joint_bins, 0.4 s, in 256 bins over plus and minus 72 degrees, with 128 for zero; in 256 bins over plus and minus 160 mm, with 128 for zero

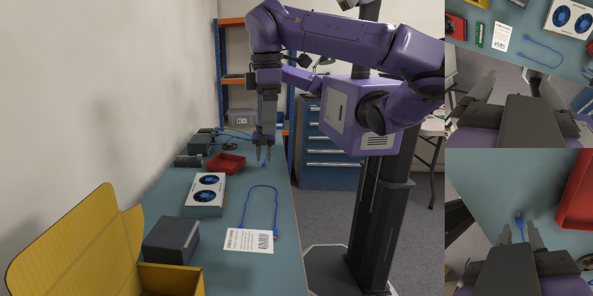R joints 115 26 58 117 -57 -73 26, 393 -59 43, 0 0 -100, 97 -24 0, 36. L joints 163 59 38 92 -10 -132 70, 447 394 341, 0 0 -100, 0 -100 0, 94. Torso joints 734. Base. Camera 525 965 507, 5 -93 -37, -100 -3 -6

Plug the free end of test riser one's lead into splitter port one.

124 127 126 127 123 131 128 97 128 128 128 128 128 128 128 255 128 128 128 128
